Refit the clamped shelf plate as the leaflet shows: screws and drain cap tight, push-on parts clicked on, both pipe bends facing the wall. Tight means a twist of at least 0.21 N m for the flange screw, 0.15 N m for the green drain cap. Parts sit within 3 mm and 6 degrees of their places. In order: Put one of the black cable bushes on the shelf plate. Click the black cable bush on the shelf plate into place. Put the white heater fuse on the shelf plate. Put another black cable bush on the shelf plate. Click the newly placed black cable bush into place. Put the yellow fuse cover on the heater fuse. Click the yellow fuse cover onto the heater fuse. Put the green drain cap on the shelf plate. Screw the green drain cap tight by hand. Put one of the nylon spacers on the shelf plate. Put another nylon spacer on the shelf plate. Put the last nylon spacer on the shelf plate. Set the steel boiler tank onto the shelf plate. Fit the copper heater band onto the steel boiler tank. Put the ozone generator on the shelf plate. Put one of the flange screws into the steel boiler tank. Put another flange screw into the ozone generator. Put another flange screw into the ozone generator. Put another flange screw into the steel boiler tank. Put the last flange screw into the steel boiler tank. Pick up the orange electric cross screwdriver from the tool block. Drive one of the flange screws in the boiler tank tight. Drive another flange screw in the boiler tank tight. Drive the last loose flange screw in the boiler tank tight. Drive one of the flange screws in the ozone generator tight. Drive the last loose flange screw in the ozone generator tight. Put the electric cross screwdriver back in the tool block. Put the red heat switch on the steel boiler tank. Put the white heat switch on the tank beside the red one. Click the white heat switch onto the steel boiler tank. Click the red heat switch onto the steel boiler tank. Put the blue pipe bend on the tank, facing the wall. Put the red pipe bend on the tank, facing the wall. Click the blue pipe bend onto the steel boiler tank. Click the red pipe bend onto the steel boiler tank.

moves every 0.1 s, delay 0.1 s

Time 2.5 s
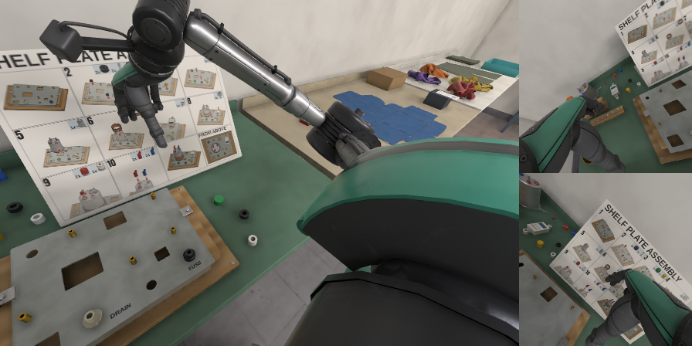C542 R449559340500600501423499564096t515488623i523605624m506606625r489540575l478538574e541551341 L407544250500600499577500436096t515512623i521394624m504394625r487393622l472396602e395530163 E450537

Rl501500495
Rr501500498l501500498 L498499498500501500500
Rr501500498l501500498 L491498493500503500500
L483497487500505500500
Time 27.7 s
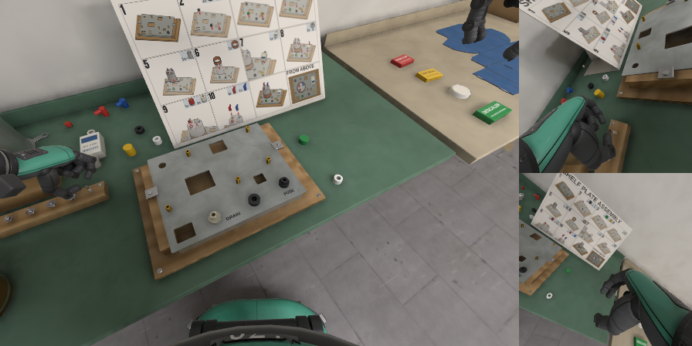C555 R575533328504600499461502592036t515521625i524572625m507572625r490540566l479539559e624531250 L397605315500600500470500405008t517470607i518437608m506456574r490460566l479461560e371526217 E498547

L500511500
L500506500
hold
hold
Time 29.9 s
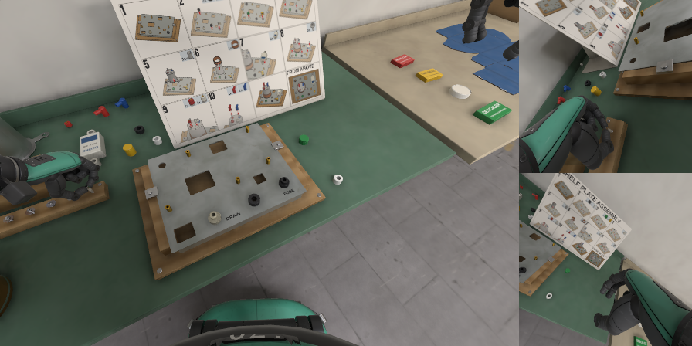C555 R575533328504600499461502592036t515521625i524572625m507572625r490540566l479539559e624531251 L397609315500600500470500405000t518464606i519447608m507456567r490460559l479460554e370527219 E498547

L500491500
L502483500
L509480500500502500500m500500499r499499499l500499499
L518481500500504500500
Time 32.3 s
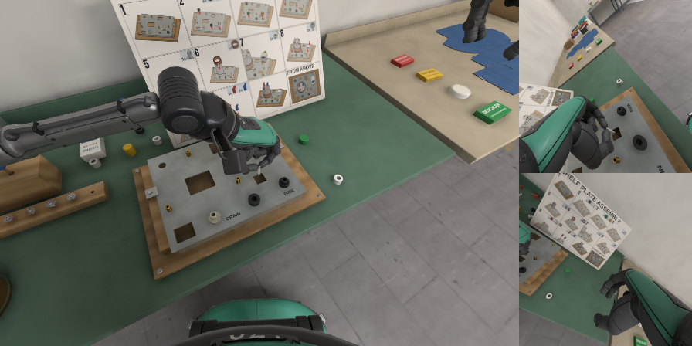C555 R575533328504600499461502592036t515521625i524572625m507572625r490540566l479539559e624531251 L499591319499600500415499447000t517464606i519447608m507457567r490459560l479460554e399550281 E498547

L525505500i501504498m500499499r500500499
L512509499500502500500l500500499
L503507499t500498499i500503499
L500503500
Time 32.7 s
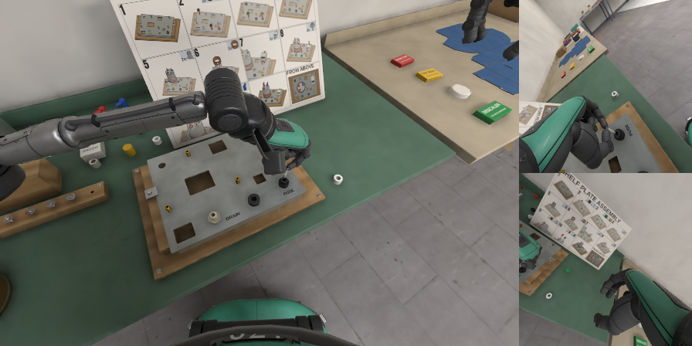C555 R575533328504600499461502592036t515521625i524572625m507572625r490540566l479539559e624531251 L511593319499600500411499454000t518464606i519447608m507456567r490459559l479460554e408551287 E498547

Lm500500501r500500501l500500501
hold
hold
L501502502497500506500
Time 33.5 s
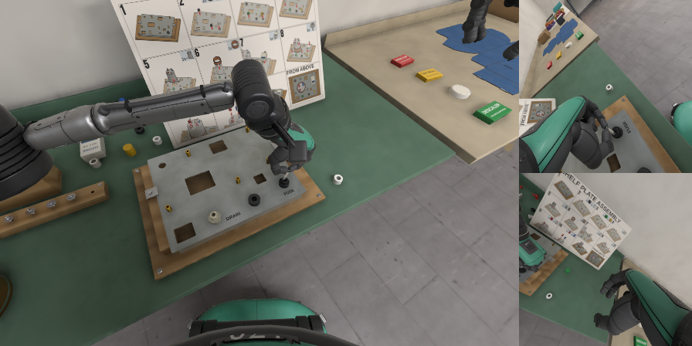C555 R575533328504600499461502592036t515521625i524572625m507572625r490540566l479539559e624531251 L511596320482598490413479455000t518464606i519447608m507456567r490459560l478460554e417549291 E498547

L501503500497500507500
L500503500
L500502500
L501502500
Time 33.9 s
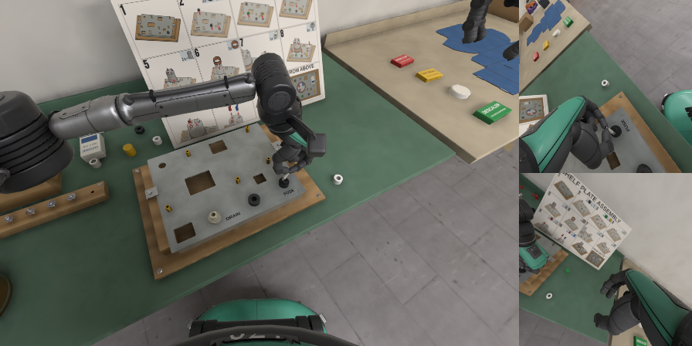C555 R575533328504600499461502592036t515521625i524572625m507572625r490540566l479539559e624531251 L512597320473595486415469456000t518464606i519447608m507456567r490459560l478460554e424547294 E498547

L501501501
L502500501
L502500501
hold
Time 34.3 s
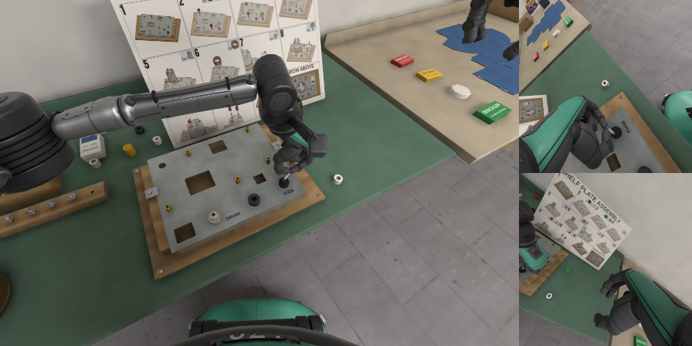C555 R575533328504600499461502592036t515521625i524572625m507572625r490540566l479539559e624531251 L512598321473595486415469456000t518464606i519447608m507456567r490459560l478460554e424548294 E498547

L501500500501500499500
L499500499503500494500
L497499498506500488500
L495499498507500485500
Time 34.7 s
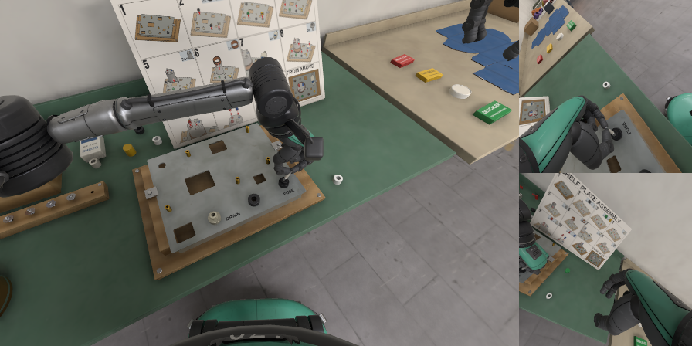C555 R575533328504600499461502592036t515521625i524572625m507572625r490540566l479539559e624531251 L512598321478597489414476455000t518464606i519447608m507456567r490459560l478460554e422548294 E498547

L495499498507500484500
L495500497507500485500
L496501497507500487500e475508484
L497501498504500492500
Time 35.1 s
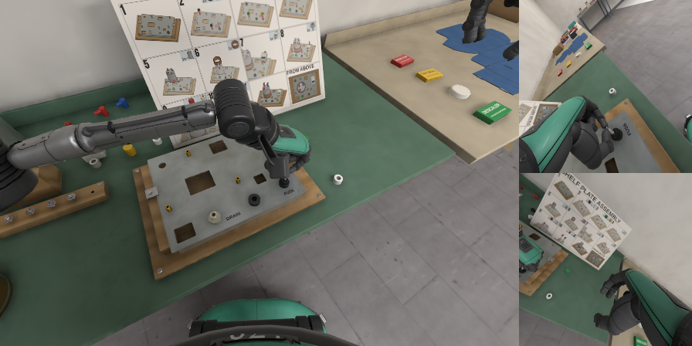C555 R575533328504600499461502592036t515521625i524572625m507572625r490540566l479539559e624531251 L511598320500600500411500454000t518464606i519447608m507456567r490459560l478460554e410553287 E498547

hold
hold
L500502500500500500500
L500505500
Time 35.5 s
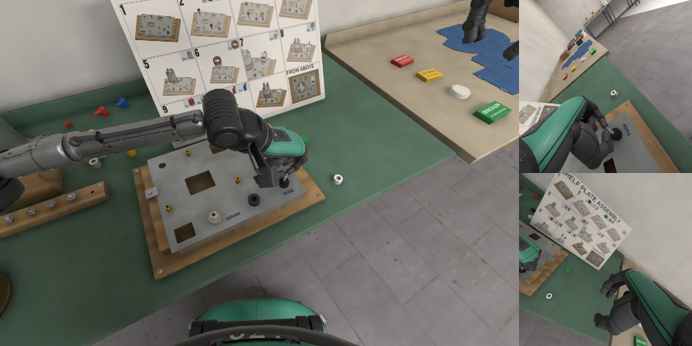C555 R575533328504600499461502592036t515521625i524572625m507572625r490540566l479539559e624531251 L511598320505600503411505454000t518464606i519447608m507456567r490459560l478460554e407554285 E498547

L500506500501500499500
L500506500t500498500
L500504500500500500500t500499500i500501499
Lt500501500i500499500
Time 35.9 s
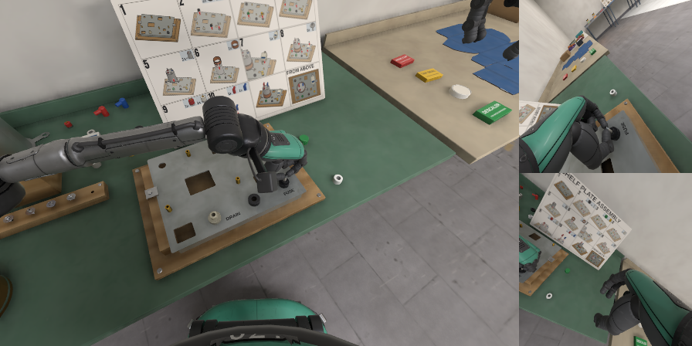C555 R575533328504600499461502592036t515521625i524572625m507572625r490540566l479539559e624531251 L511601320505600504411506454000t518464606i519447608m507456567r490459560l478459554e406556284 E498547

Lt500501500i500498500
Lt500502500i500498500
Lt500503500i499497500
Lt500506501i499493500m500500501r500500501l500500501
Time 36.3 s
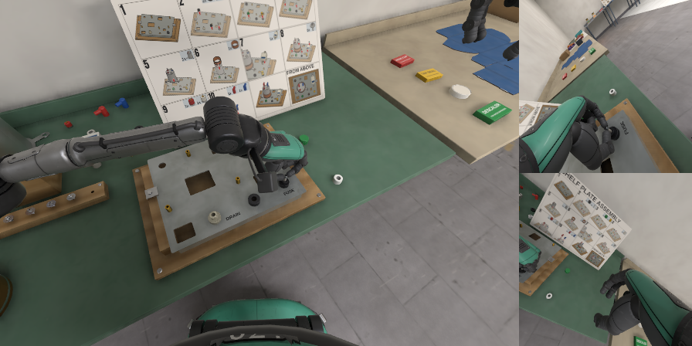C555 R575533328504600499461502592036t515521625i524572625m507572625r490540566l479539559e624531251 L511601320505600503411506454001t518466607i519445608m507456567r490459560l478460554e406556284 E498547

Lt500504500i499493500m500501503r500500502l501501502
Lt500501500m500502504l501502503
Lt500498499m500501504r500500502l501501503
L500497499t500497500i501504500m500500504r500501504l500500503
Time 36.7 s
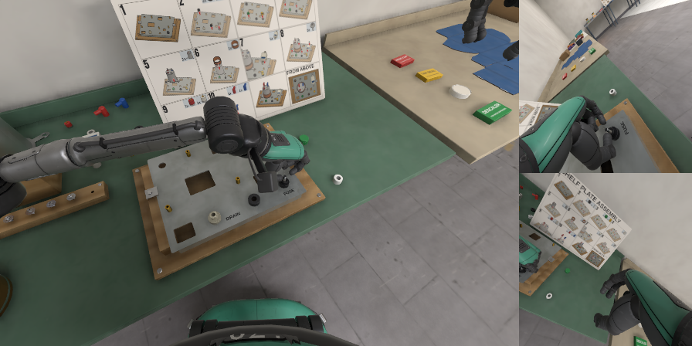C555 R575533328504600499461502592036t515521625i524572625m507572625r490540566l479539559e624531251 L511601320505600503411506454007t518470607i518438608m507457571r490459562l479461557e407556284 E498547

L500487500t500495500i501506500
L499477500i501506499
L499478500500500501500t500497500i501506500
L500485499t500498500i500505500
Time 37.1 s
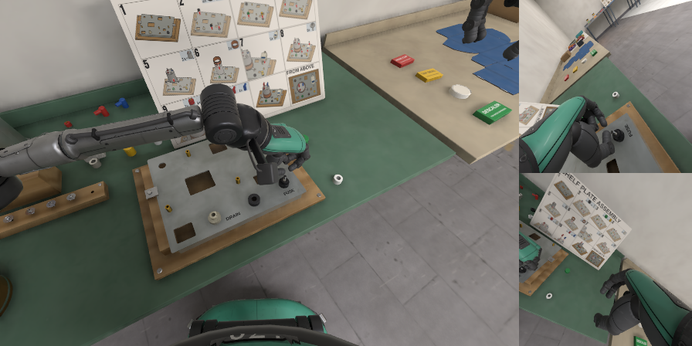C555 R575533328504600499461502592036t515521625i524572625m507572625r490540566l479539559e624531251 L511595320505600503411506454000t518465607i519443608m507457574r490460566l479461559e406554285 E498547

L501493500t500498500i500505500
Lt500497500i500503499
hold
Lt500496500
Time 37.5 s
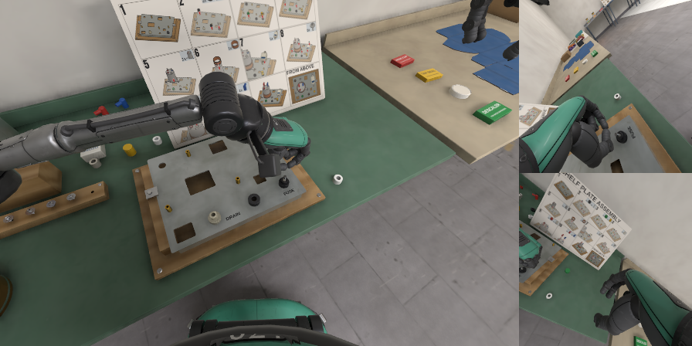C555 R575533328504600499461502592036t515521625i524572625m507572625r490540566l479539559e624531251 L511592320504600503411505454000t518462607i519449608m507457574r490460566l479461559e407552285 E498547

Lt500496499
Lt500500503i499495506m499500504
Lt500514514i497480516m498495523
Lt498535518i499463517m497472544
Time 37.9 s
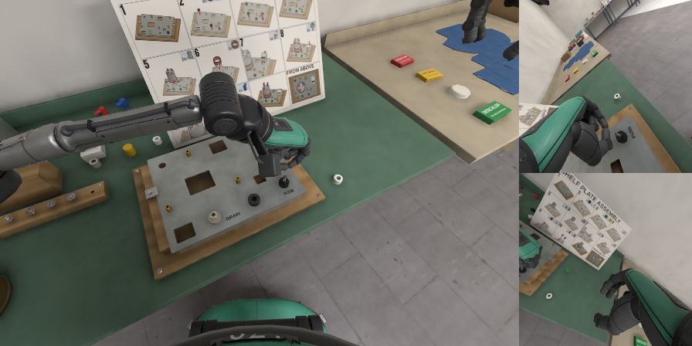C555 R575533328504600499461502592036t515521625i524572625m507572625r490540566l479539559e624531251 L511592320504600503411505454000t517461609i518445613m506457577r490460566l479461559e407552286 E498547

Lt497542512i505458509m500448543
Lt499533503i504470500m501449525
Lt500518498i505485497m501468506
Lt500510498i503494498m501484500
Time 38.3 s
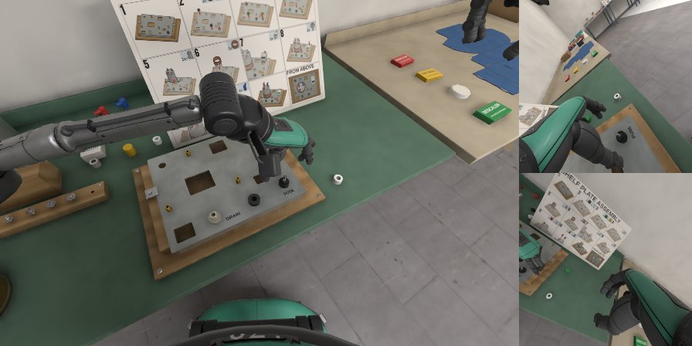C555 R575533328504600499461502592036t515521625i524572625m507572625r490540566l479539559e624531251 L511592320504600503411505454088t515506625i521399626m505406625r490460566l479461559e407552286 E498547

Lm501491500
hold
L498499499t500498501i500501500m500504500
L489497499499499500500t500492501i500507500m500511500
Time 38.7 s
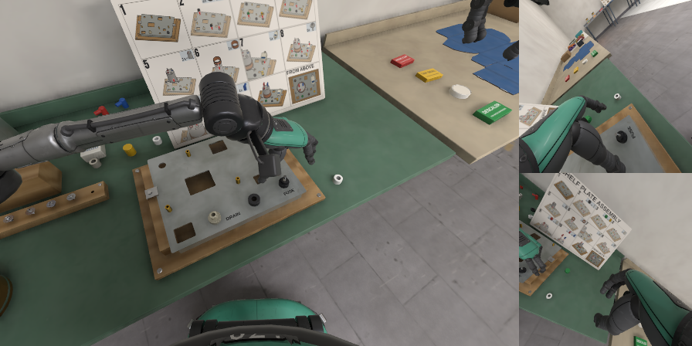C555 R575533328504600499461502592036t515521625i524572625m507572625r490540566l479539559e624531251 L511592320504600503411505454096t515512623i524397625m506394625r490460566l479461559e407552285 E498547

L478496498499498500500t500489501i500510500m500512500
L464497497500496500500t500487501m500512500
L454499496500495500500i500509499m500512500e462491473
L447500495500495501500i500511500m500512500e459488466
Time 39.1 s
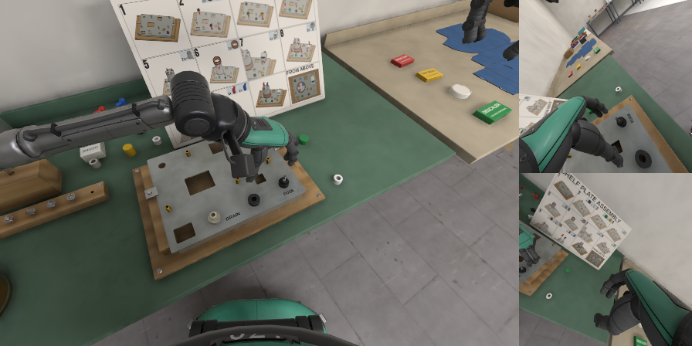C555 R575533328504600499461502592036t515521625i524572625m507572625r490540566l479539559e624531251 L500591319504600503413505450074t515499626i523408626m506409625r490460566l479461559e399551281 E498547

L445500495499496501500t500497498i500511500m500512500e461487461
L445500495499495501500t500492499i500512500m500510500e464486458
L445501495499495501500t500490500i500505500m500505500
L445500495499495501500t500488500i500505500m500503500
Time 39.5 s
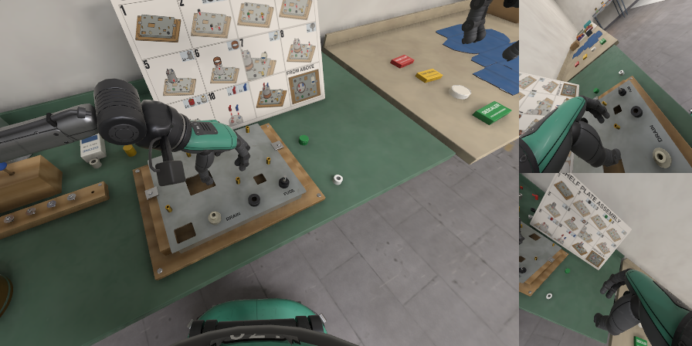C555 R575533328504600499461502592036t515521625i524572625m507572625r490540566l479539559e624531251 L477591317503600503417504444053t515491624i523423626m506424625r490460566l479461559e383546264 E498547

L445499495499495500500t500498500i500502500m500502500
L444500495499495501500t500495499i500505499m500504499r500500498l500500498
L444500495499495501500t500497500i500501500m500501500r500500501l501500500
L445501495499495501500t500497500i500501500r500500501
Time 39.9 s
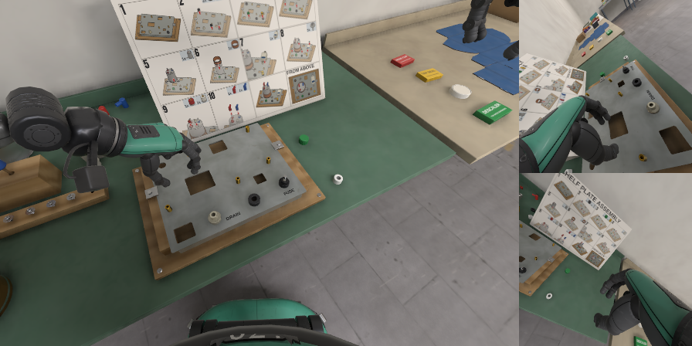C555 R575533328504600499461502592036t515521625i524572625m507572625r490540566l479539559e624531251 L453591314502600503421504438041t515484624i523427625m506427625r490460565l478461558e373538244 E498547

L445500496500495501500t500494500i500502500m500502500r500500499l500500499
L445500496499495501500t500499500i500499500m500499500r499500500l500500501
L445500496499494501500r500500501
L446502504499494500500r500500501
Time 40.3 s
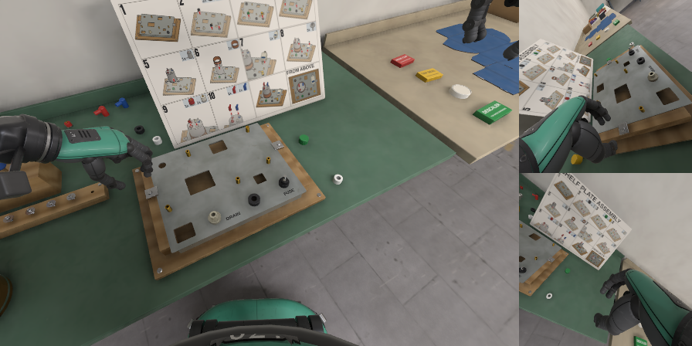C555 R575533328504600499461502592036t515521625i524572625m507572625r490540566l479539559e624531251 L430591312502600502426503432037t515480624i523427625m506427625r490460565l479461559e370530226 E498547

L450504514499494500500
L462507530499494501500
L477508544499494501500
L489510552499494501500
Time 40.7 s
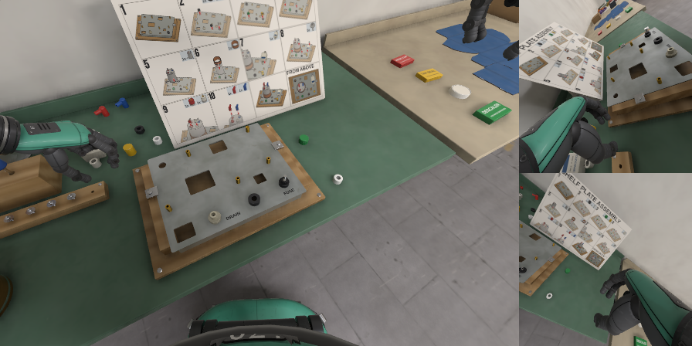C555 R575533328504600500461502592036t515521625i524572625m507572625r490540566l479539559e624531251 L411593320502600501433502426040t515481624i523426625m506426625r490460566l479461560e370528223 E498547

L496509555500494501500
L499509556500495501500e510519548
L500509556501495501500
L499509556501495502500
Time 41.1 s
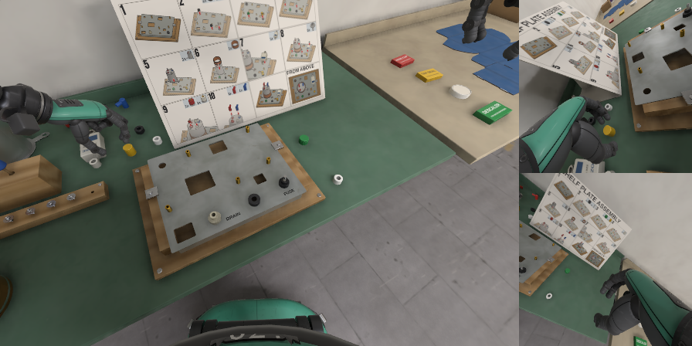C555 R575533328504600500461502592036t515521625i524572625m507572625r490540566l479539559e624531251 L408597342502600500439501421040t515481624i523426625m506426625r490460566l479461560e372537242 E498547

L499510554500494501500
L500509550500495501500
L500509543501496501500
L501511527501497501500
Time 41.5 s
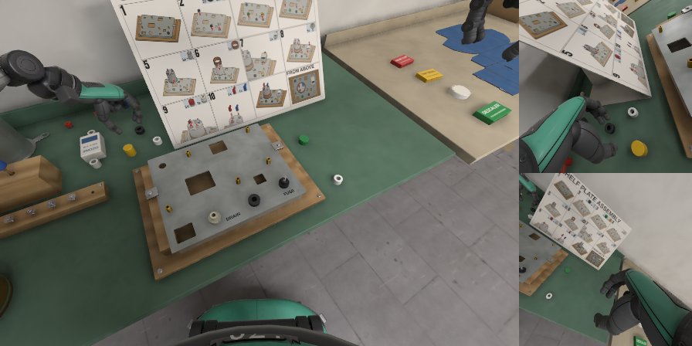C555 R575533328504600499461502592036t515521625i524572625m507572625r490540566l479539559e624531250 L407601364501600499445500417040t515481624i523426625m506426625r490460566l479461560e381544261 E498547

L501512513
L501509504
hold
hold
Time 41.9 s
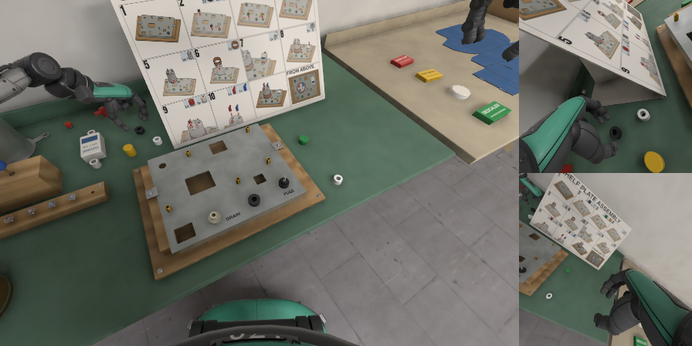C555 R575533328504600499461502592036t515521625i524572625m507572625r490540566l479539559e624531251 L407605369501600500446500416040t515481624i523426625m506426625r490460566l479461560e386547268 E498547

hold
hold
L501507500
L501514500
L501516500e502503501
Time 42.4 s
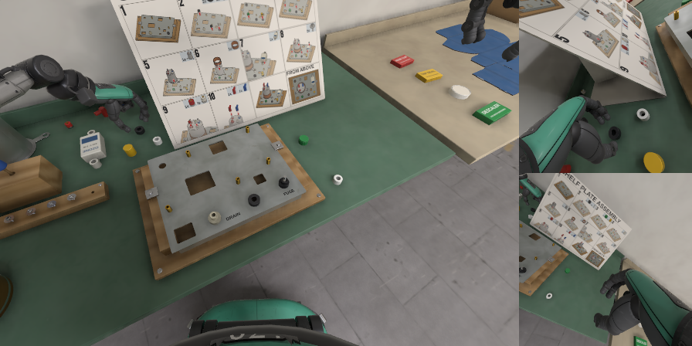C555 R575533328504600499461502592036t515521625i524572625m507572625r490540566l479539559e624531251 L407607369500600500446500416040t515481624i523426625m506426625r490460566l479461560e386547268 E498547

L501512500501500500500
L500505500
L500502499
hold
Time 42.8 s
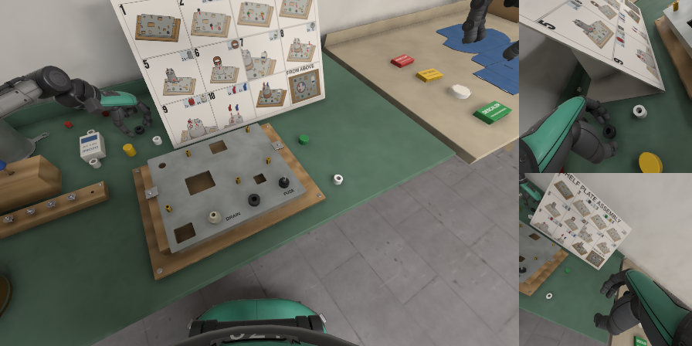C555 R575533328504600499461502592036t515521625i524572625m507572625r490540566l479539559e624531251 L407611369500600501446501416040t515481624i523426625m506426625r490460566l479461560e386548268 E498547

Lt500497500i500502500m500503500
Lt500495500i500505500m500505500
Lm500505500
Lt500496500i500505500m500505500
Lt500496500i500505500m500505500
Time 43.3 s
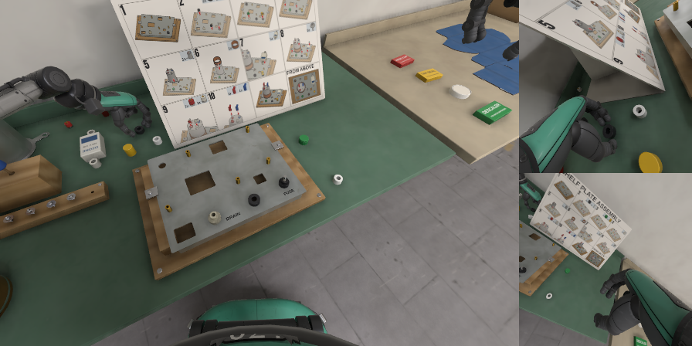C555 R575533328504600499461502592036t515521625i524572625m507572625r490540566l479539559e624531251 L407611369500600501446501416031t515477624i523430625m506430625r490460566l479461560e386548268 E498547

Li500505500m500505500
Lt500496500i500505500m500505500
Lt500496500i500505500m500505500
Lt499499500i500505500m500505500
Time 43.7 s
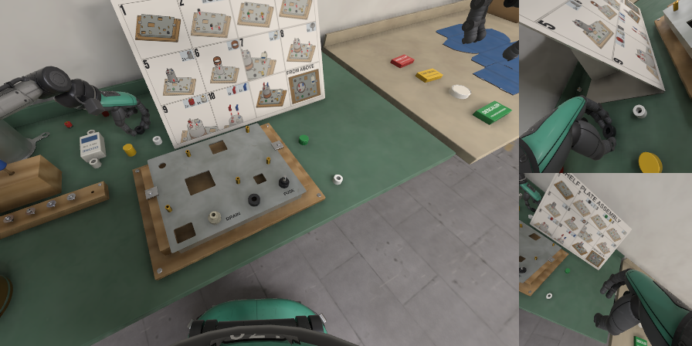C555 R575533328504600499461502592036t515521625i524572625m507572625r490540566l479539559e624531251 L407611369500600501446501416022t516473624i523436625m506436625r490460566l479461560e386548268 E498547

Lt500497499i500501499m500501499
Lt500491498i500502499m500502498r500500498l500500498
Lt501486496i499504498m500504497r500500497
Lm500505498r500500497l501500497
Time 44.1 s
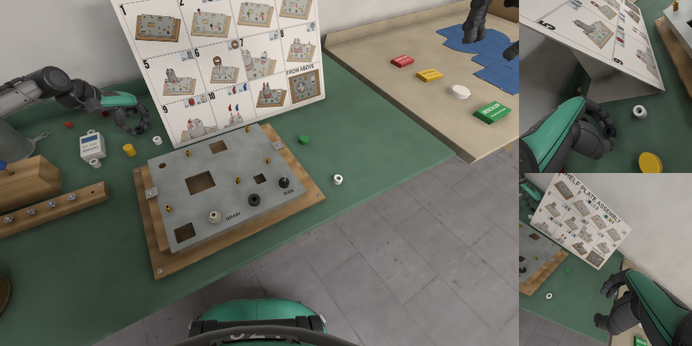C555 R575533328504600499461502592036t515521625i524572625m507572625r490540566l479539559e624531251 L407611369500600501446501416019t515472624i524437625m506438625r490460566l479461559e386548268 E498547

Lt501488497i499507498m500507498r500500497
Lr500500497l501499497
Lr500500497
Lr500500497l500500498
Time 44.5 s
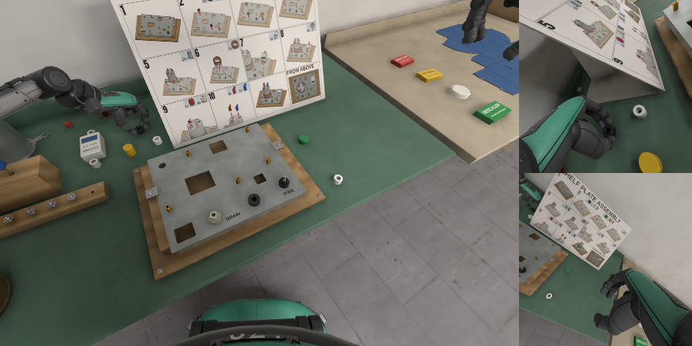C555 R575533328504600499461502592036t515521625i524572625m507572625r490540566l479539559e624531251 L407611369500600501446501416018t515471624i524438625m507438625r490460562l479460556e386548268 E498547

L500497500t502487497r500499497l500500498
L500488499
L502477497r500499498l500499498
L508467489
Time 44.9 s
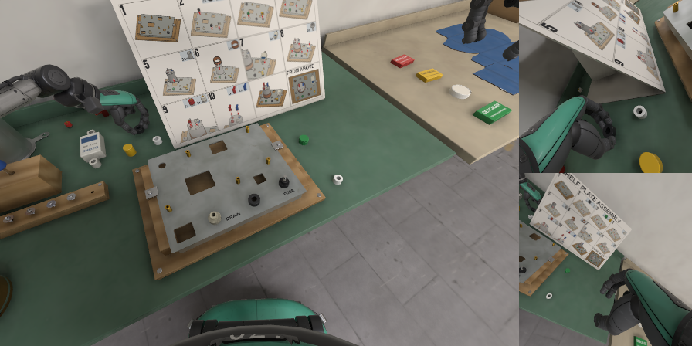C555 R575533328504600499461502592036t515521625i524572625m507572625r490540566l479539559e624531251 L407610369500600501446501416018t516471624i524438625m507439625r490459558l479460553e386548268 E498547

L515462480
L522464471r499499499l500499499
L527471465
L530482460499501500500
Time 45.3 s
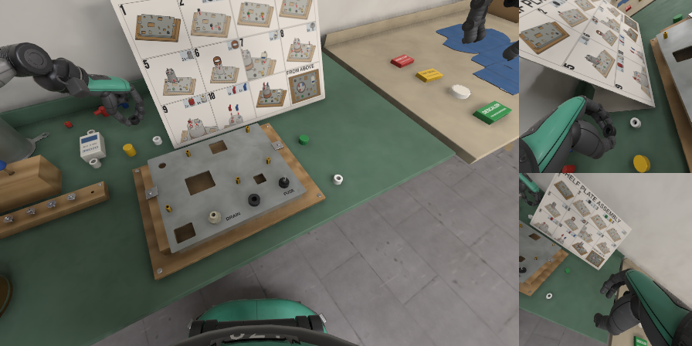C555 R575533328504600499461502592036t515521625i524572625m507572625r490540566l479539559e624531251 L413595362500600501446501416017t516471624i524438625m507439625r490459557l478459552e380542261 E498547

L532492457r500498499
L533500456e490492478
L532504457e492491481
L529507461e494496483
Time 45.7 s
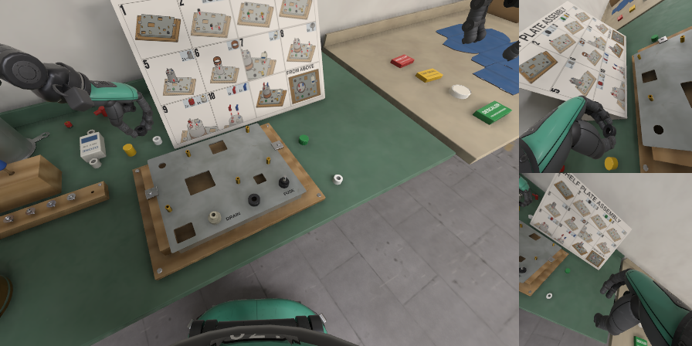C555 R575533328504600499461502592036t515521625i524572625m507572625r490540566l479539559e624531251 L427591344499600501446500416017t516471624i524438625m507439625r490457556l478458551e375538250 E498547

L525510467e496501487
L516513479e498501493
L507513490
L502508498
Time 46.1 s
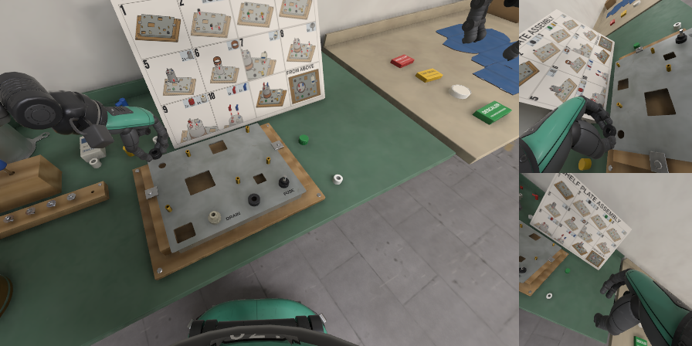C555 R575533328504600499461502592036t515521625i524572625m507572625r490540566l479539559e624531251 L437595331499600501446500416017t516471624i524438625m507439625r490457556l478458551e373537245 E498547

hold
L500500500
hold
hold
hold
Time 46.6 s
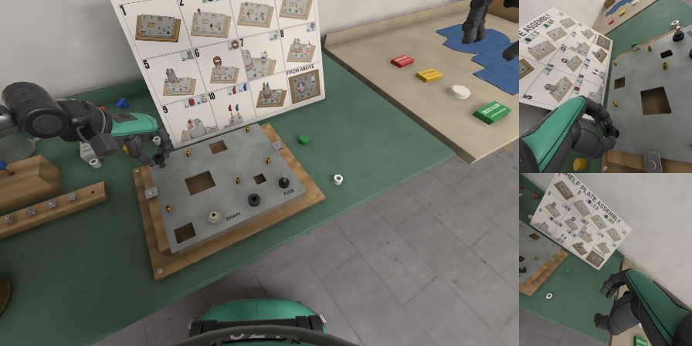C555 R575533328504600499461502592036t515521625i524572625m507572625r490540566l479539559e624531251 L437597330500600500446500416017t516471624i524438625m507439625r490457556l478458551e373538245 E498547

L501502500502500504500
L501504499505499507500
L502505498506499509500
L501505498505500508500
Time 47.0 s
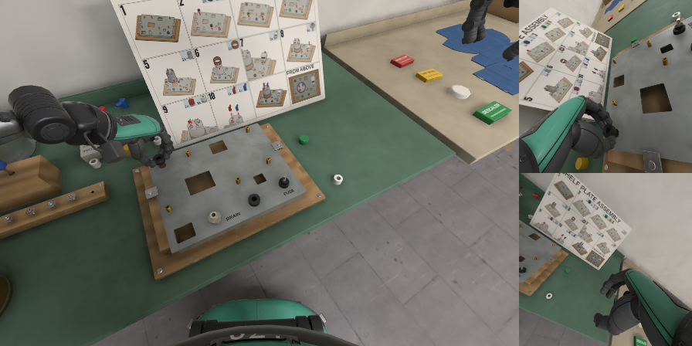C555 R575533328504600499461502592036t515521625i524572625m507572625r490540566l479539559e624531251 L437598330493600504447500415017t516471624i524438625m507439625r490457556l478458551e373538245 E498547

L501504499503500505500
L500503500
L500503500
hold
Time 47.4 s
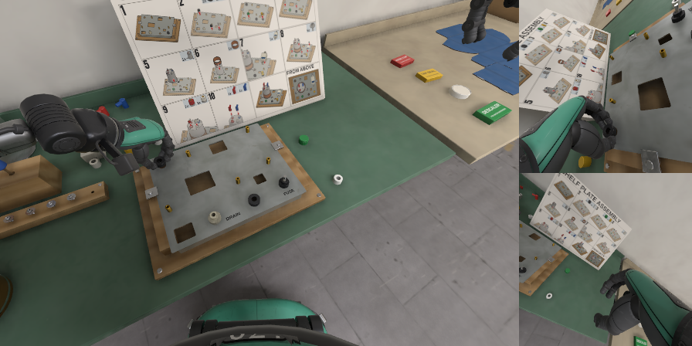C555 R575533328504600499461502592036t515521625i524572625m507572625r490540566l479539559e624531251 L437600330487599508447499415017t516471624i524438625m507439625r490457556l478458551e373539246 E498547

L501501499
L502501499
L502501498
L502500498
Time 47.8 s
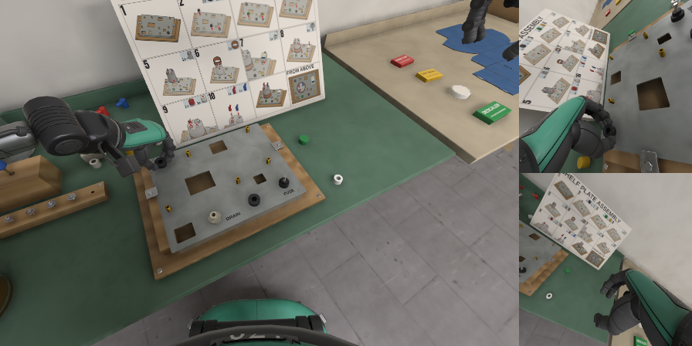C555 R575533328504600499461502592036t515521625i524572625m507572625r490540566l479539559e624531251 L438601330487599508447500415017t516471624i524438625m507439625r490457556l478458551e373539246 E498547

hold
L501500499
L500500500498500498500
L499501501496500495500
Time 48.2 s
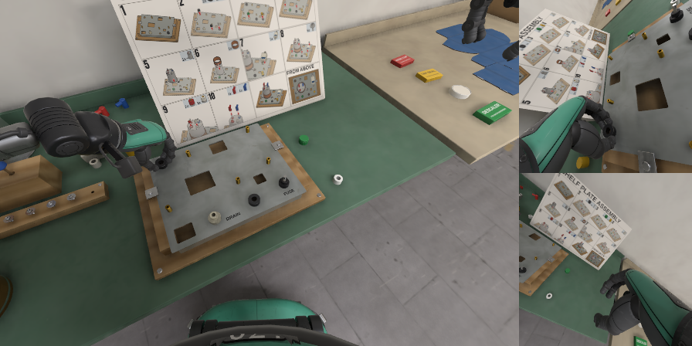C555 R575533328504600499461502592036t515521625i524572625m507572625r490540566l479539559e624531251 L438601330487599508447499415017t516471624i524438625m507439625r490457556l478458551e373539246 E498547

L498501501496500493500
L498500501496500493500
L498500501496500494500
L498500501497500495500
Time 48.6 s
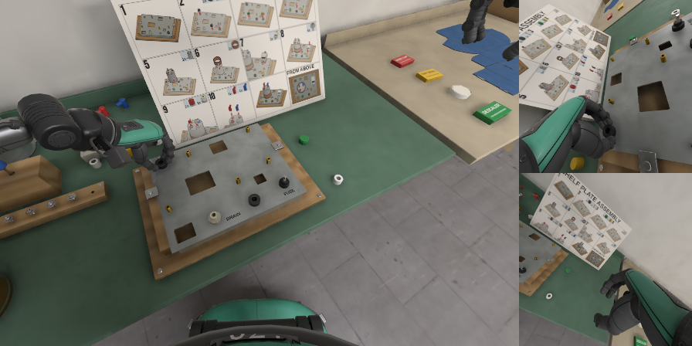C555 R575533328504600499461502592036t515521625i524572625m507572625r490540566l479539559e625531251 L438601330496600502447499415017t515471624i524438625m507438625r490457556l478458551e373539246 E498547

hold
L499499501
hold
hold
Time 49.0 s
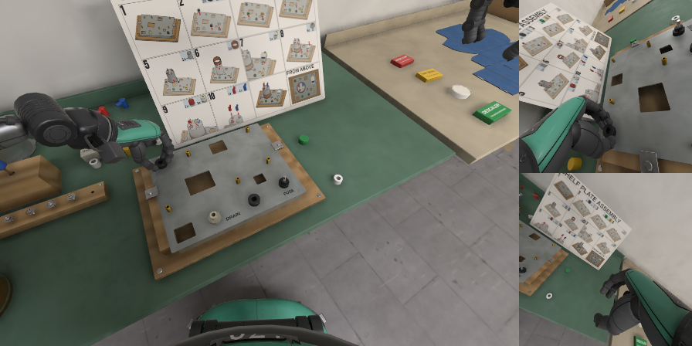C555 R575533328504600499461502592036t515521625i524572625m507572625r490540566l479539559e624531251 L437601330500600500447500415017t516471624i524438625m507439625r490457556l478458551e373539245 E498547

Lt501490497i499504499m500504498
Lt500497499i500501499m500501499
Lt500501500i500499500m500499500
Lt500501500i500499500m500499500
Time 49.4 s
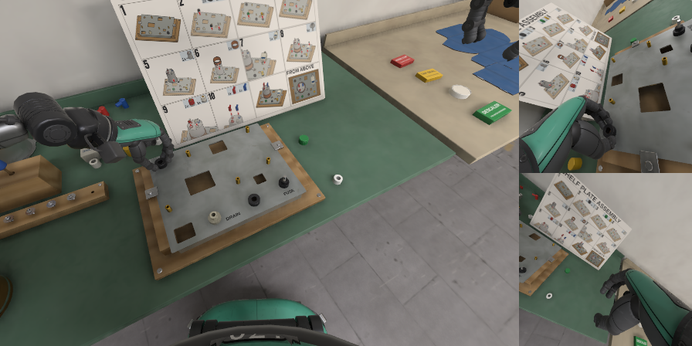C555 R575533328504600499461502592036t515521625i524572625m507572625r490540566l479539559e624531251 L437601330500600500447500415019t516472624i524438625m507438625r490457556l478458551e373539245 E498547

Lt500502500i500498500m500498500
Lt500502500i500498500m500497500
Lt500505500i500494500m500493500r500501501l500501501
Lt499505500i499493500m500492500r500500503l500500503
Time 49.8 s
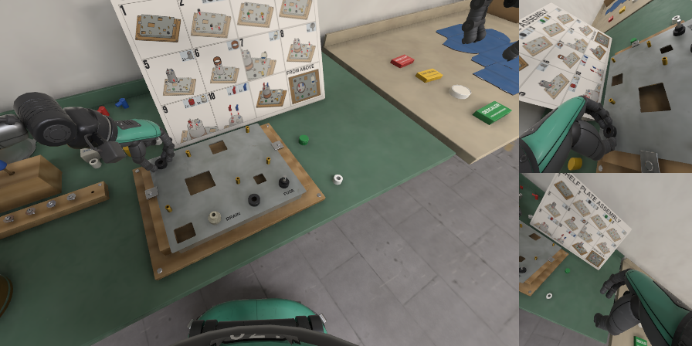C555 R575533328504600499461502592036t515521625i524572625m507572625r490540566l479539559e624531251 L437601330500600500447500415024t516474624i524435625m507435625r490457556l478458551e373539245 E498547

Lr500501504l501502505
Lt499501500r500503505l500501503
Lr500502505l501502504
Lr500501505
